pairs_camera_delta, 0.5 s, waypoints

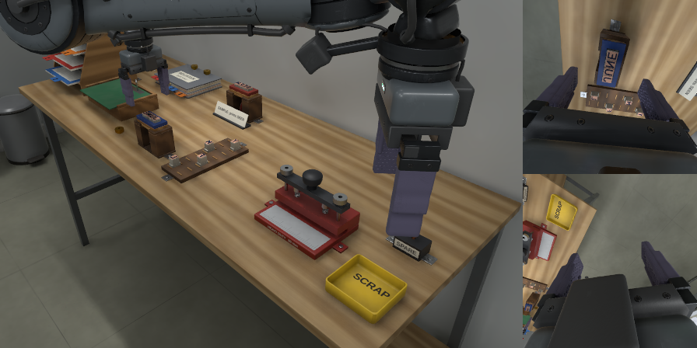R 132 16 441, 1 84 54, -10 54 -83, 94. L -299 -209 1173, 1 84 55, 73 -38 56, 94. Base. Camera 618, -2 -84 -54

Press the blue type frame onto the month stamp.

R: position x=+0 y=+0 z=+0 | L: position x=+0 y=-14 z=-10 rotation rx=+0.2 ry=+0.1 rz=+0.1
